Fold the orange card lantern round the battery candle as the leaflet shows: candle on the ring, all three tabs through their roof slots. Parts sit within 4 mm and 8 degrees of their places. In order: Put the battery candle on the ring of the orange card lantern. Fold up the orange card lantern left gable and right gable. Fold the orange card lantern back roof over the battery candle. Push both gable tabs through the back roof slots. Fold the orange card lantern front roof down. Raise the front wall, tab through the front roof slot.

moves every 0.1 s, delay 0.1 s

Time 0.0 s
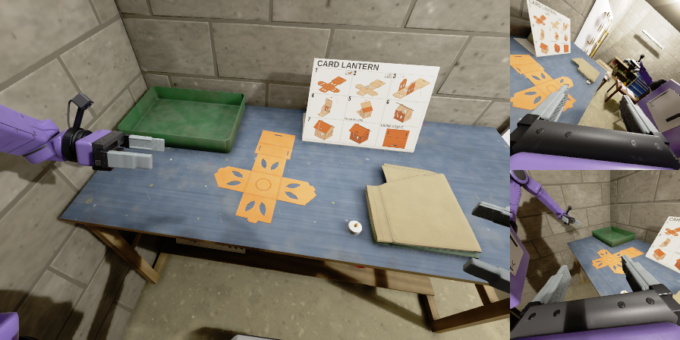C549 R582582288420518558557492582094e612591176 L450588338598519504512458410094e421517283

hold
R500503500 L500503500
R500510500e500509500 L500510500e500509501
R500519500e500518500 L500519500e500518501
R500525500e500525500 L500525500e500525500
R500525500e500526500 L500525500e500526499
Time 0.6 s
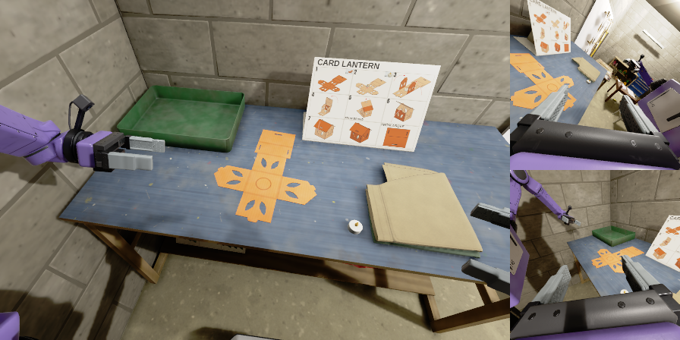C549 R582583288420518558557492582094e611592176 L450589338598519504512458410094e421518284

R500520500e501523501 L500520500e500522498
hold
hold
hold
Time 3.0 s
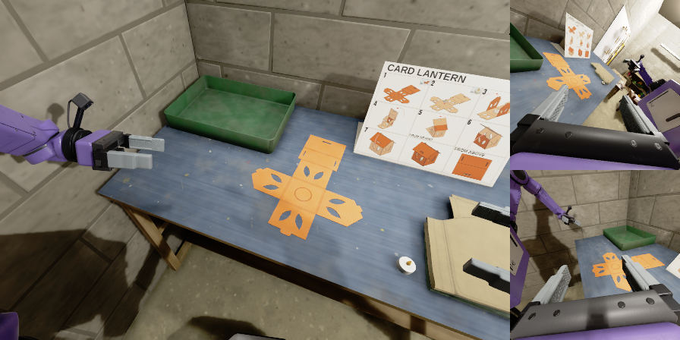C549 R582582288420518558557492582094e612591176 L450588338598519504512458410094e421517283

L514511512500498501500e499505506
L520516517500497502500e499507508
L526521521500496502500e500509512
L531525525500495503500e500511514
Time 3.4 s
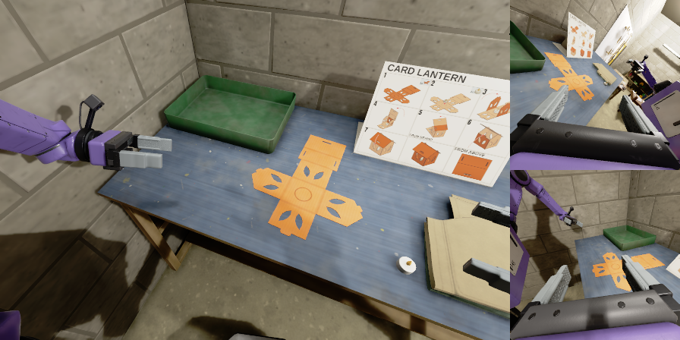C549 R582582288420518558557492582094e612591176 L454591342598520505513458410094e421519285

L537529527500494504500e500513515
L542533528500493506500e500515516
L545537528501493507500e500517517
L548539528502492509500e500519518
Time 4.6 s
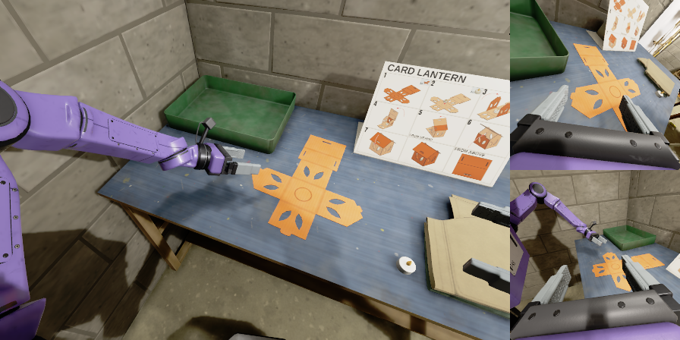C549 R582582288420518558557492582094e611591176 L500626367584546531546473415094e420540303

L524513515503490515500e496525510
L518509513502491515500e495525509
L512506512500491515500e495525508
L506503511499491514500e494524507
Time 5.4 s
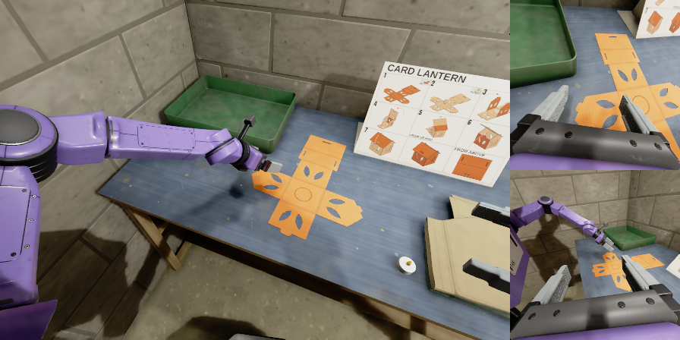C549 R582582288420518558557492582094e612591176 L511632376555569547568495427094e418557309

L493498503497495507500e497513502
L494499502497495506500e498509501
L495499501e499507501
L497499500498498503500e500505501
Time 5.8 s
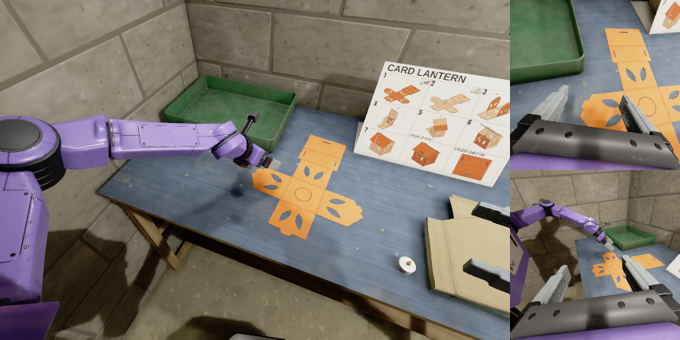C549 R582582288420518557557492582094e612591176 L509632377546575547573499432094e417561310

hold
hold
hold
L500500500
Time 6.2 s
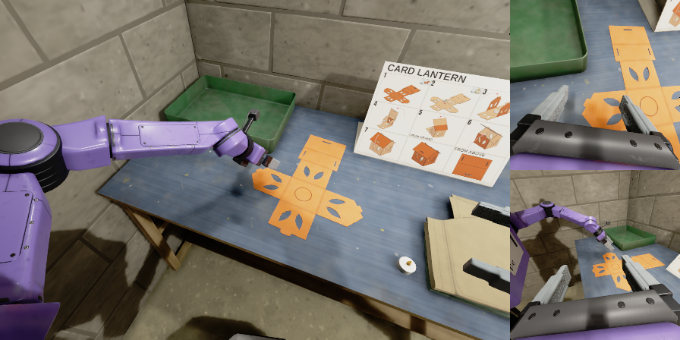C549 R582582288420518557557492582094e612591176 L508631377543577547574500433094e417562310

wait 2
R500499501
R500495504501501502500
R499490508503503504500e502499502
R499484514505505507500e504496503
R500479519506507509500e506493504
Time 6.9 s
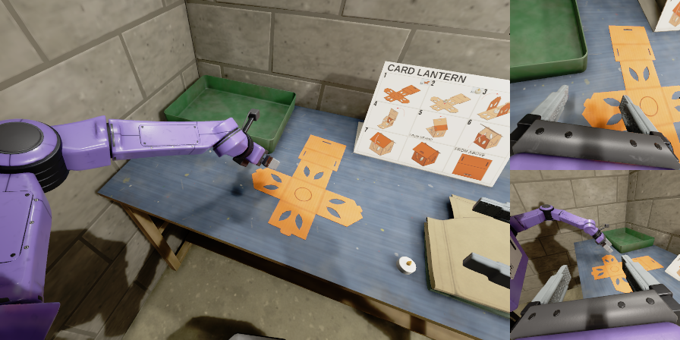C549 R582580290421515559559492581094e612591177 L508632377543577547574500433094e417562310

R502474525507509512500e509492507
R505471530507511514500e511491509
R508470534507514515500e512491511
R513471538506517516500e513490513
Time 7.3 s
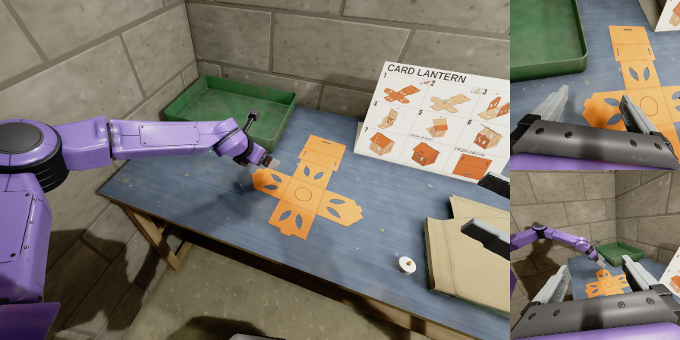C549 R583571299426499568568495573094e615589179 L508632377543577547574500433094e417562310

R517475541504521516500e512491513
R523481543501523516500e513489515
R527490544497525515500e513490516
R530501544493527514500e514489518
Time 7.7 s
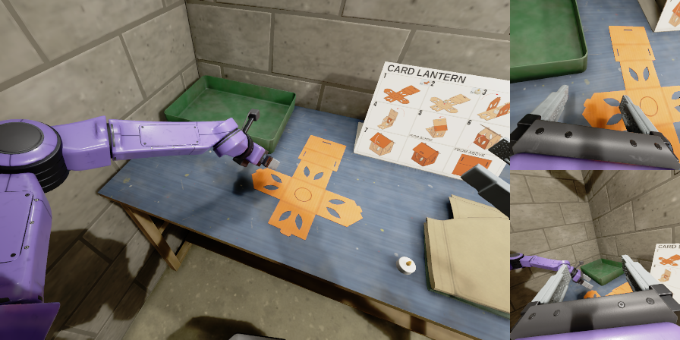C549 R589563313446484583583506556094e620585184 L508632377543577547574500433094e417562310

R530513542489528513500e514489519
R530525538485528511500e513491521
R528537532480526508500e513491519
R525546524477524506500e511490521
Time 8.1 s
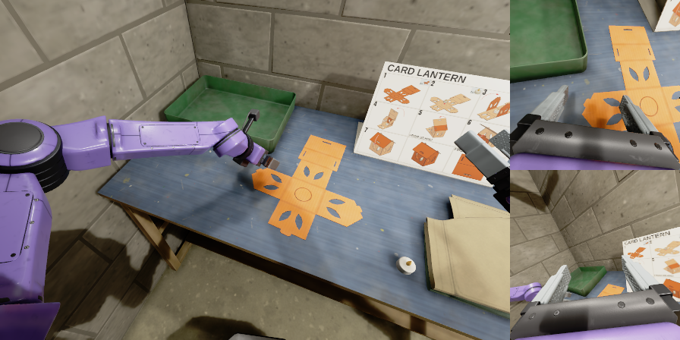C549 R599568327476490597594525525094e625582191 L508632377543577547574500433094e417563310

R520553517474522504500e511490521
R515556509472519503500e509492522
R509557502471516501500e509495521
R505556495472513501500
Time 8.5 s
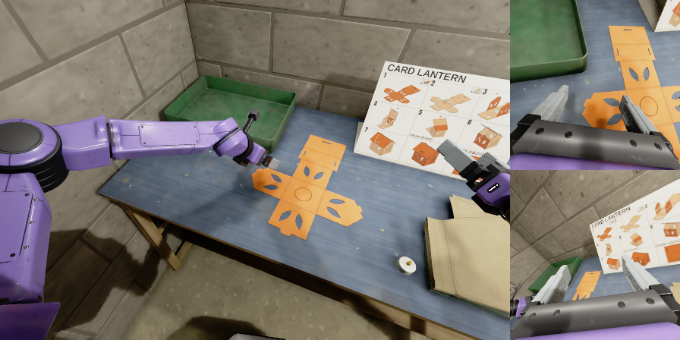C549 R606585333501519598594532493094e629578198 L508632377543577547574500433094e417562310

R501552490473510500500
R499546488476508500500
R497537487479506500500
R497529488483504500500
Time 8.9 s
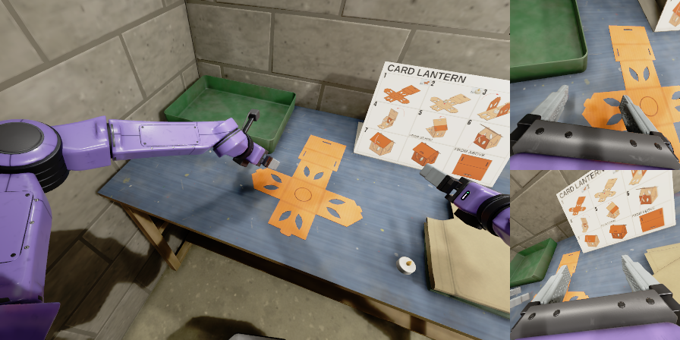C549 R607602330512547587592527473094e631577203 L508632377543577547574500433094e417562310

R497520490488502500500
R498512494492501500500
R499506497
hold
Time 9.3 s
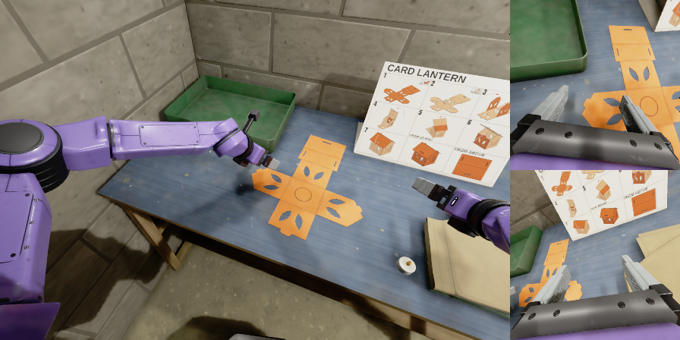C549 R606609327514559579591523467094e632576206 L508632377543577547574500433094e417562310

hold
hold
R496502494497495498500 L497497499499499501500
R492505489493490496500 L494494498498498502495
R488507484490485495500 L491491498496497503500
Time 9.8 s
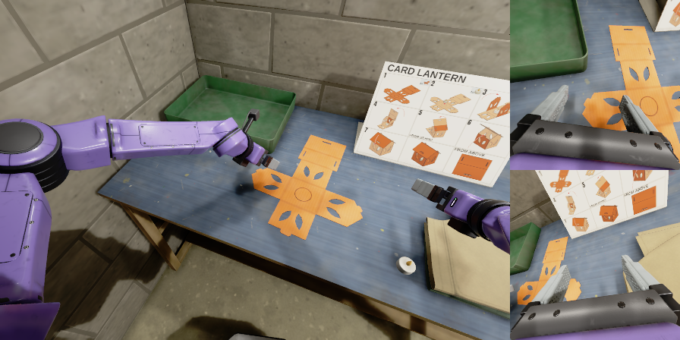C549 R605610326513561578592521468094e632576206 L508631377542578546574500433094e417562310

R486509481488483495494 L489490498495496504488
R486510480487482495500 L487490498494495504500
R486510479487482494494 L486489497494495505485
R486511479487482494500 L485490497493495505500
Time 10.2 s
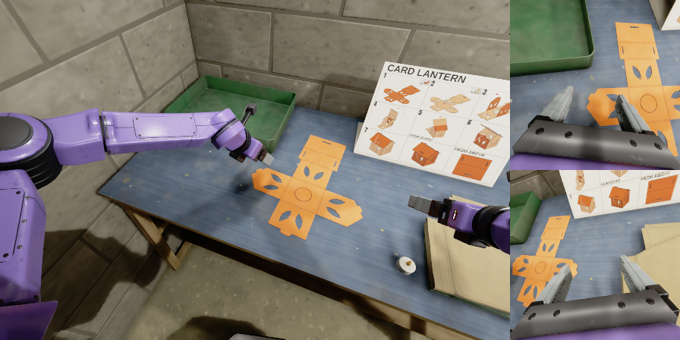C549 R601613320502571570598512485083e631575203 L504628376536582544578499437065e416559309

R486511479487481494495 L486491496493496505485
R486513479487481495500 L486494496493496505500
R487514480486481495495 L487496497494496505484
R487516480486482495500 L488498497494496505500
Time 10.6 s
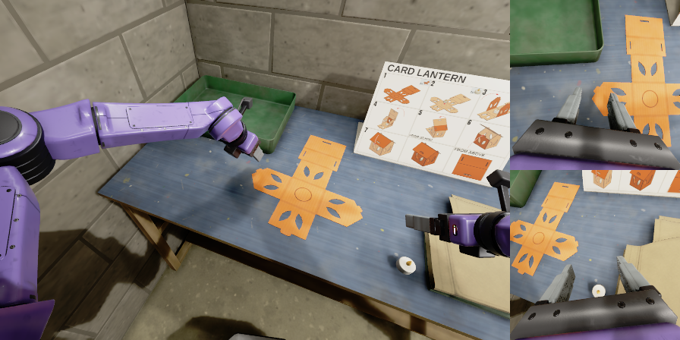C549 R596617312493581558600504506073e631575202 L499625375529587539581499441035e416556308

R488519480487482494495 L490501497494496505487
R489523480487482494500 L491504497495496504500
R490525481488483495490 L492507498496497503481
R492525484489485496500 L494509498497498502500
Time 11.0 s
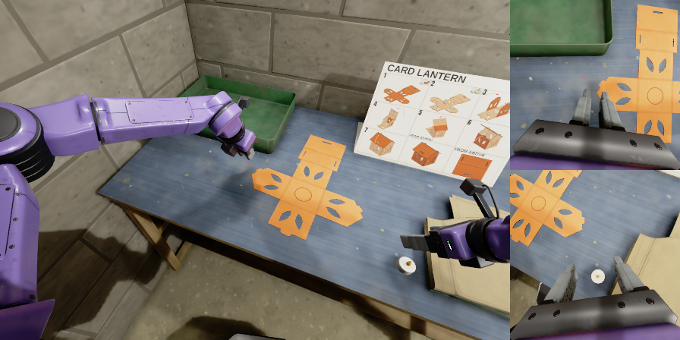C549 R592624306488590543596500527058e631574205 L495626374523591534583500445005e417554308

R494523488491488496500 L496510499497498502500
R496515493
R498508497497497499500 L499503500
R499502499499499500500 L499501500
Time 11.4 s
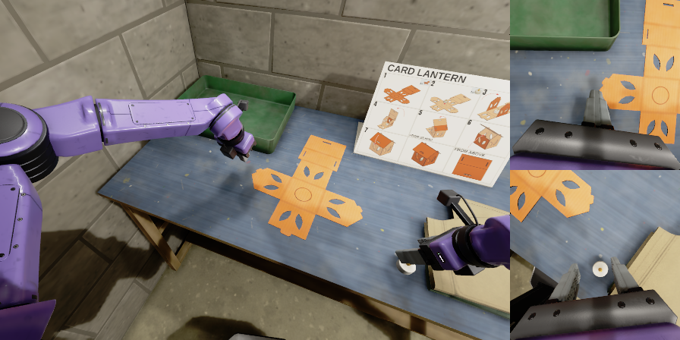C549 R590631302487594532592499539058e632574208 L494628374520593532585500447000e418555308

hold
hold
R504510499
R507521498
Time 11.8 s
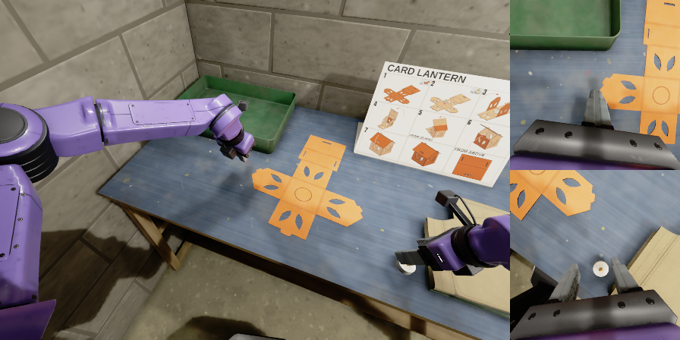C549 R590631302487594531592500540058e633574209 L494629374520593532585500447000e418555309

R508530498
R506531498500500500497
R503527499
R501521499
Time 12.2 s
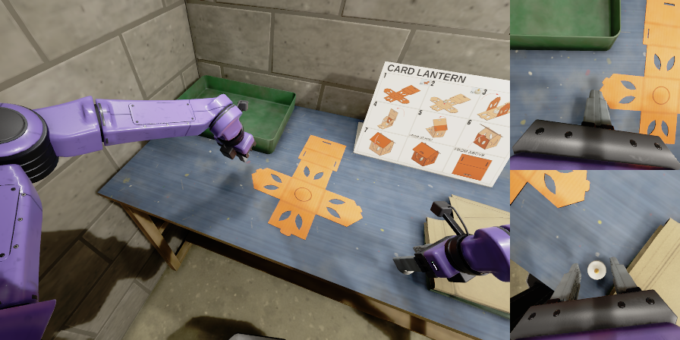C549 R592641301487594531592500540055e632574208 L494629374520593532585500447000e417555309

R500513500
hold
hold
hold
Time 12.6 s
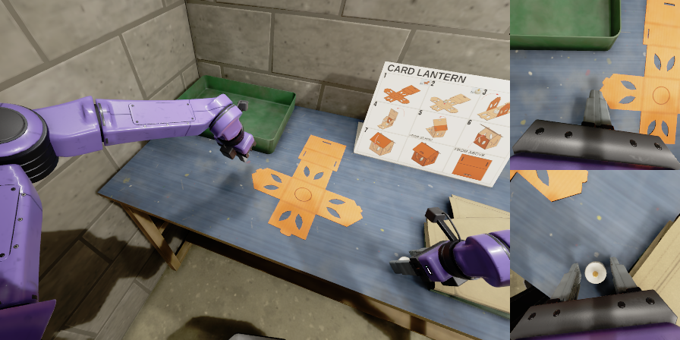C549 R592646301487594531592500540055e633574209 L494629374520593532585500447000e418555309

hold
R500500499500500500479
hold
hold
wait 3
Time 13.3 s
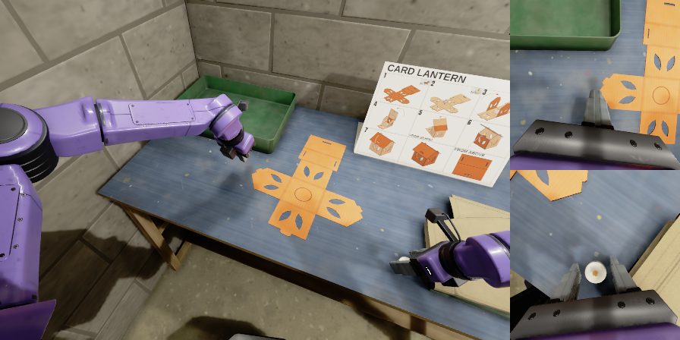C549 R592646301487594531592500540055e633574209 L494629374520593532585500447000e418555309

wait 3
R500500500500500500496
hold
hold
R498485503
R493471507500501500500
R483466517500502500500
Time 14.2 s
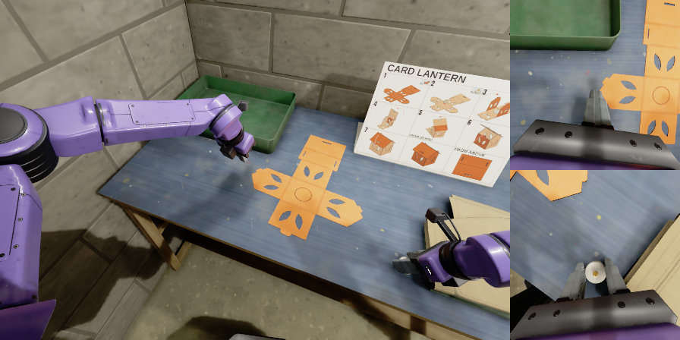C549 R592645301487594531592500540036e633574209 L494629374520593532585500447000e418555309

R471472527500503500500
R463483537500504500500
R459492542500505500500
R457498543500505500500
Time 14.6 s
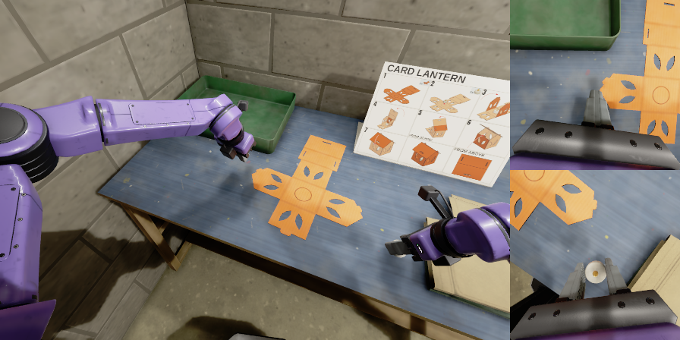C549 R584635309488594532593500537037e635575221 L494628374520592532585500447000e418555309

R457499543501505500500e490507570
R456499543501505500500
R456499543501505500500
R456499543501505500500
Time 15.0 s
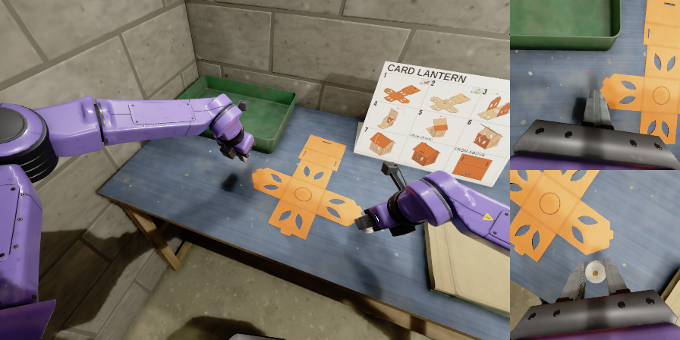C549 R570634324490594532595500531036e633577245 L494628374520593532585500447000e418555309

R457499543501505500500
R457499543501505500500
R457499542501505500500
R458501542501505500500e462505546
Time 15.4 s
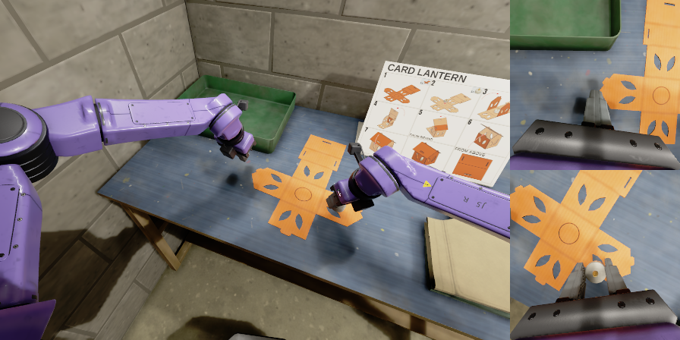C549 R555633339492594532597499525036e623577267 L494628374520593532585500447000e418555308

R460503540501505501500
R468510532501504501500
R477516523
R489519513501501500500
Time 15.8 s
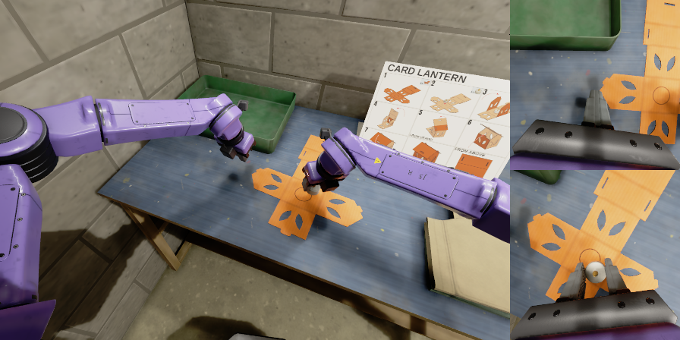C549 R541635352493594533598500520036e610579282 L494628374520593532585500447000e418555308

R496518505
R500512501
R500506500
hold
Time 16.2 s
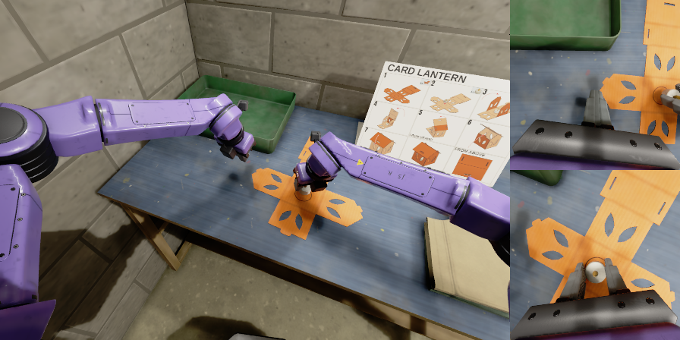C549 R538640356494594534598500519036e606582284 L494628374520593532585500447000e418555309

hold
hold
R501505499
R501510498
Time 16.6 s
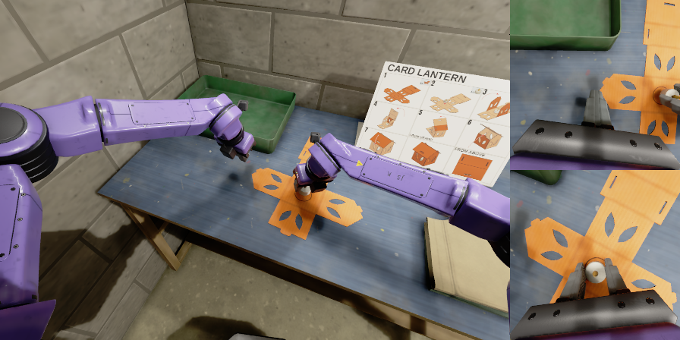C549 R538641356494594534598500519036e606582284 L494628374520593532585500447000e418555309

R501512498
R501510499
R501506499
R500503499500501500520
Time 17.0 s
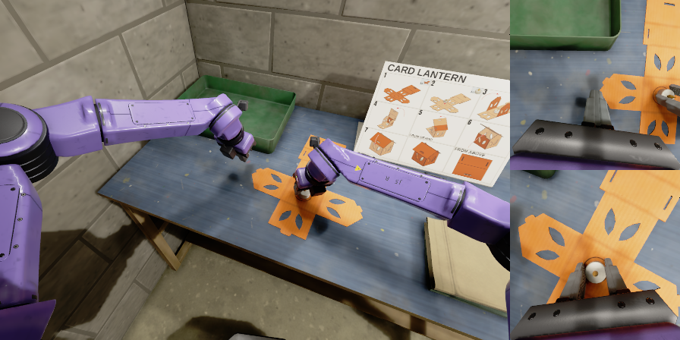C549 R538645355494594534598500519036e606584284 L494628374520593532585500447000e418555308

hold
R500500500
R500500500
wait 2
R501482498498503500500 L500503500498500502500
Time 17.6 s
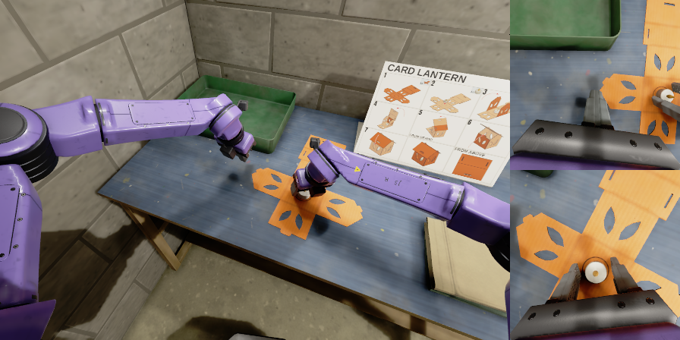C549 R538645355494594534598500518056e606584284 L494628374520593532585500447000e418555308

R504466495496507501500 L501507501495499503500
R517459489493513501500 L501511501491498505500
R533467480491517501472 L501513502489497506500
R548481474490519501500 L502514502489497507500
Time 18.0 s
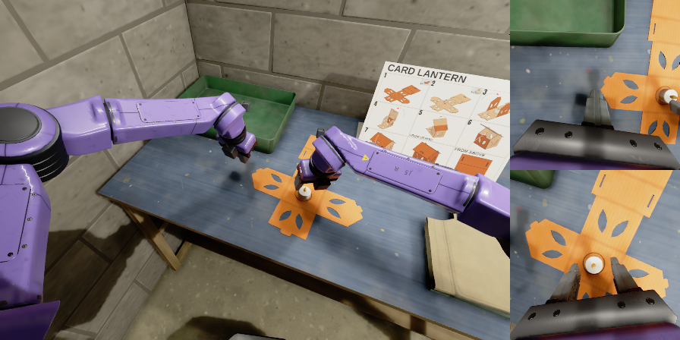C549 R542635353496595529600501509056e608579284 L494631374516595526585500448000e421556310

R556495470489519502460e532497469 L502515502489498507500
R560503468489519502472e532503465 L502516501488498507500
R561508467489519501500 L502517502488498507500
R561509467489520501500 L502520502489497506500
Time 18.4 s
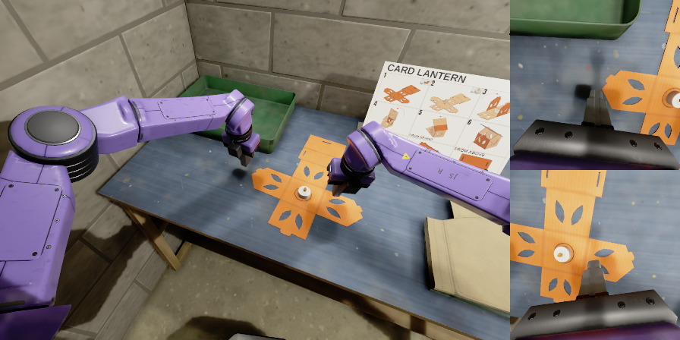C549 R560633343499598518599503486000e618577274 L494636375507599513587500450000e430559313

R559513468489520501500 L501523502491497506500
R548524473489519501500 L501524501493498504500
R534534480490517501500 L501523500495499503500
R518537489492513501500 L500519500
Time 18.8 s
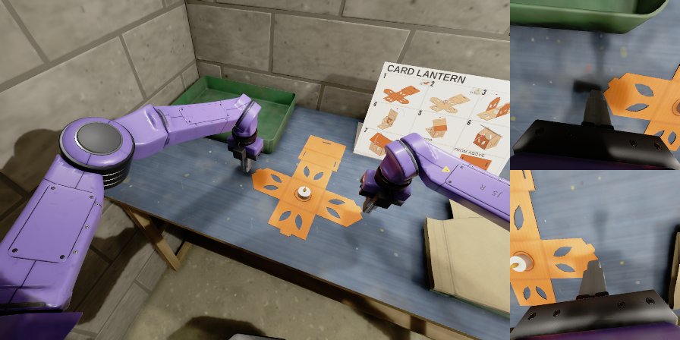C549 R578639333500600506593502463000e626578262 L495644376501600502588500453000e440565315

R508532495495509500500 L500514501
R502520498497505500500 L499508501
hold
hold
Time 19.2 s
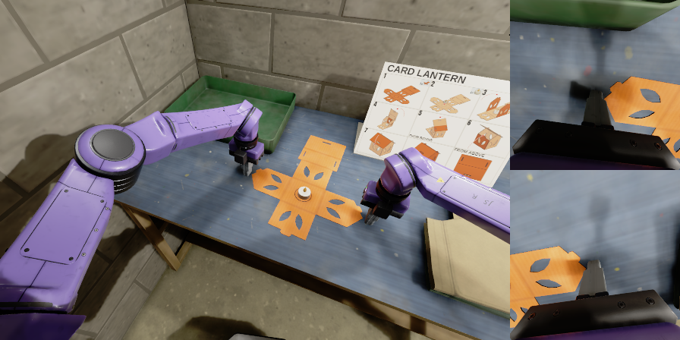C549 R581649331500600500589500454000e627581261 L495649376500600500588500453000e443569315

hold
R500502500
R500503500
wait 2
R497502501 L503501498
R495501503 L505501497499500501500
R494500503 L507500496
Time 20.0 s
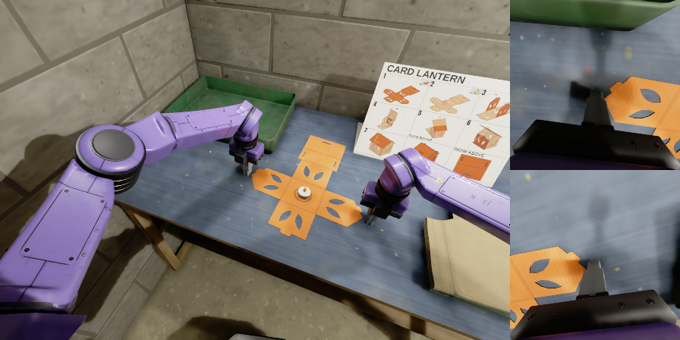C549 R581649331500600500588500453000e626581261 L495649376500600500588500453000e443569315

R494500503 L505500497
hold
R498500501 L502500499
R499497501 L501497499
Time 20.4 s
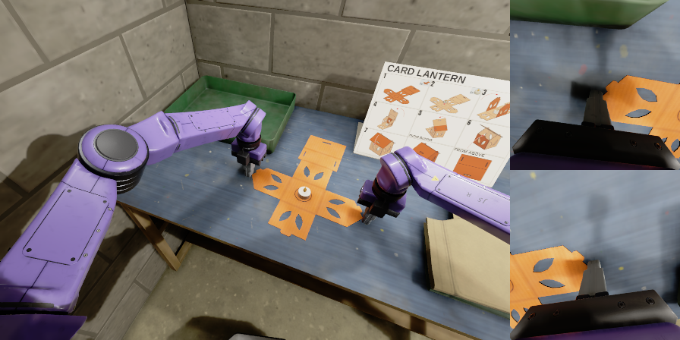C549 R580649331500600500588500453000e626581262 L497649375499600500588501453000e444569315

R499493501 L501494500
R499488501 L501488499499500499500
R498484501501499501500 L502484499499500498500
R497480501503500504500 L503479498498500495500
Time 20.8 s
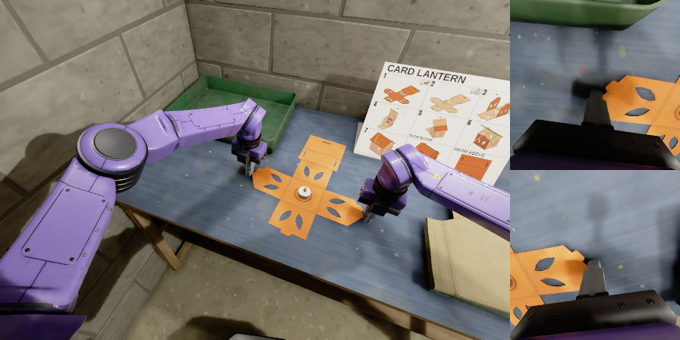C549 R580646331500600500589500453000e626581262 L497646375499600499588500453000e444568314

R495477502504500507500 L505477498497500492500
R492474504506500512500 L508475496494500488500
R490473505508500515500 L510474495492500485500
R485473508509500517500 L515473492491500483500
